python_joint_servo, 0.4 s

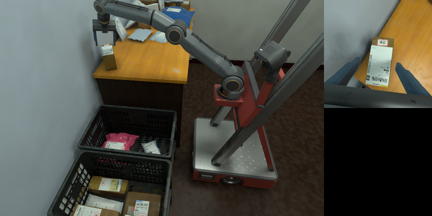R joints 7 48 32 -13 83 60, 938 -157 927, 26 -25 -93, -90 -40 -15, 101. Torso joints 336. Camera 377 977 1495, 13 -71 -70, -99 -15 -3
arm.servo_j([0.117, 0.839, 0.553, -0.224, 1.451, 1.056])
arm.gripper.move(0.101)
torso.move(0.336)

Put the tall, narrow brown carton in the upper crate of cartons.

arm.servo_j([0.125, 0.857, 0.530, -0.231, 1.455, 1.053])
